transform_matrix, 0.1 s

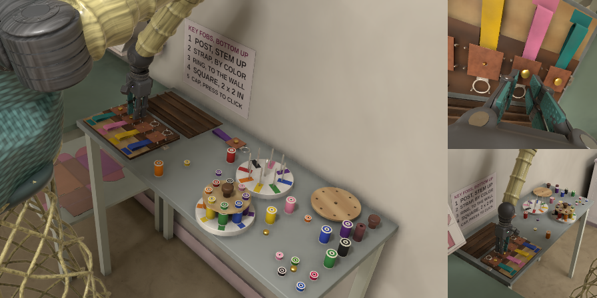R 633 170 46, 2 15 -99, 17 97 15, 25. Base. Camera -363 -900 905, 68 46 -57, 60 -79 7
matrix: -0.986 0.165 0.024 0.633 0.167 0.974 0.150 0.170 0.001 0.152 -0.988 0.046; gripper: 0.025
base: 0.000 0.000 0.000

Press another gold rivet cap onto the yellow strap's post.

matrix: -0.986 0.166 0.023 0.632 0.167 0.974 0.151 0.170 0.002 0.152 -0.988 0.050
